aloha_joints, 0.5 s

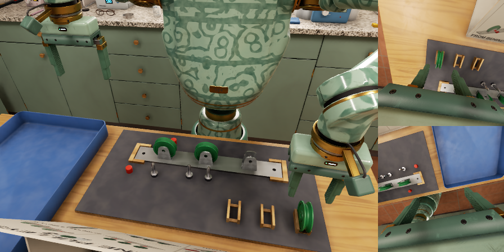R joints 125 68 -105 123 143 -115 93, 386 -302 239, 0 0 -100, 0 -100 0, 110. L joints 109 32 -116 81 130 -88 67, 549 211 113, -4 0 -100, -6 -100 0, 54. Torso joints 331. Base. Camera 894 58 522, -76 -16 -62, -19 98 -2
[1.894, 0.564, -2.024, 1.420, 2.272, -1.527, 1.161, 0.50, 2.183, 1.181, -1.830, 2.152, 2.489, -2.000, 1.617, 1.00, 0.331, 0.000, 0.000, 0.000]

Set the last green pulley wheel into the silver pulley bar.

[1.890, 0.570, -2.031, 1.401, 2.271, -1.518, 1.192, 0.50, 2.183, 1.180, -1.831, 2.152, 2.490, -2.000, 1.617, 1.00, 0.331, 0.000, 0.000, 0.000]
